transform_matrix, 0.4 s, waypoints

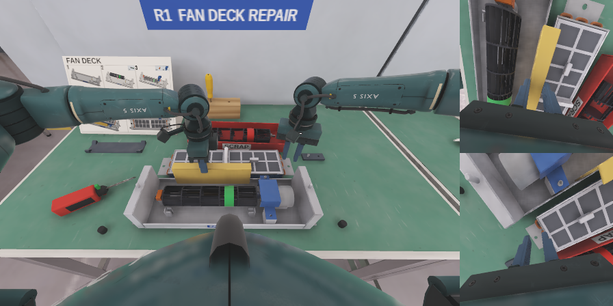R 477 -194 85, -8 -1 -100, 31 95 -3, 23. L 437 75 90, -1 -1 -100, 100 0 -1, 25. Base. Head 0 47. Camera 109 0 495, 68 0 -73, 0 -100 0
right matrix: -0.946 0.312 -0.083 0.477 0.314 0.949 -0.007 -0.194 0.077 -0.033 -0.996 0.085; gripper: 0.023
left matrix: 0.004 1.000 -0.012 0.437 1.000 -0.004 -0.014 0.075 -0.014 -0.011 -1.000 0.090; gripper: 0.025
base: 0.000 0.000 0.000
head: -0.001 0.821

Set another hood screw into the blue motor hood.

right matrix: -0.946 0.313 -0.084 0.546 0.315 0.949 -0.015 -0.295 0.075 -0.041 -0.996 0.052
left matrix: 0.005 1.000 -0.011 0.436 1.000 -0.005 -0.014 0.076 -0.014 -0.011 -1.000 0.090; gripper: 0.000
head: 0.001 0.820
